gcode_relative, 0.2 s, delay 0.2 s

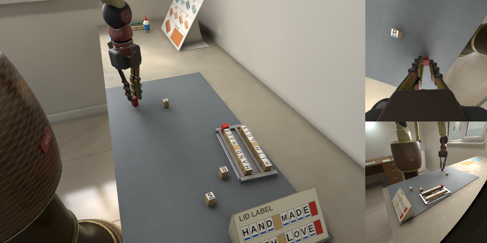R 391 304 69, 0 0 -100, -83 -56 0, 17. Camera 443 -407 522, 14 75 -65, 98 -20 -2

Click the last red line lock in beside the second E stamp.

G91 G1 X27.5 Y-18.9 Z26.3 A-0.1 B-0.2 C-2.5 S8.0
